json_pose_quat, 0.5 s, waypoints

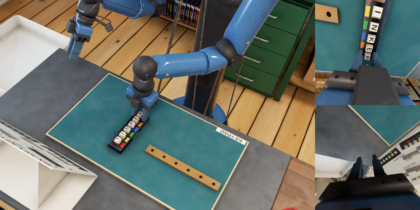R 440 -312 169, 46 -12 -88, 59 78 20, 30. L 453 -21 52, 0 -5 -100, -2 -100 5, 30. Base. Camera 1120 386 1015, -58 -30 -76, -52 85 6
{"right": {"position": [0.440, -0.312, 0.169], "rotation": [0.247, 0.329, 0.911, 0.021], "gripper": 0.030}, "left": {"position": [0.453, -0.021, 0.052], "rotation": [0.025, 1.000, -0.009, 0.001], "gripper": 0.030}, "base": [0.000, 0.000, 0.000]}

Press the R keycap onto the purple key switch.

{"left": {"position": [0.448, -0.012, 0.089], "rotation": [0.040, 0.998, -0.006, 0.037], "gripper": 0.070}}
